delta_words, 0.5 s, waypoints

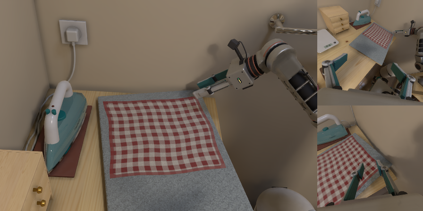R 178 671 889, -70 67 25, 34 0 94, 45. L 199 477 259, -33 65 68, 85 -11 51, 144. Camera 768, 4 64 76, 100 -6 0

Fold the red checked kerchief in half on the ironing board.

R right 7 down 9 away 7 tipaway 0 L right 0
